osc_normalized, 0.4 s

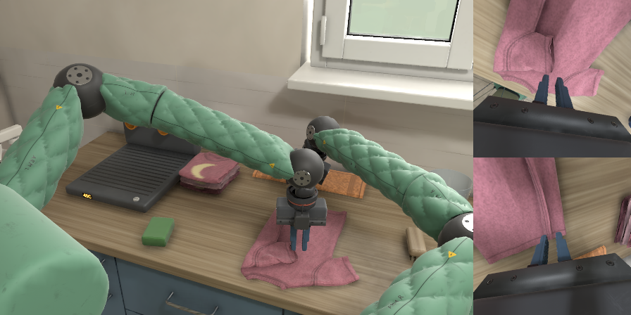R 916 -80 63, -1 31 -95, 0 95 31, 16. L 691 -157 67, 0 0 -100, 34 -94 0, 14. Camera -114 -372 744, 80 37 -47, 41 -91 -2

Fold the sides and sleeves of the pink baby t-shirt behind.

[-0.004, 0.003, 0.011, 0.000, 0.000, 0.000, 0.70, -0.004, 0.006, 0.004, 0.000, 0.000, 0.000, 0.74]
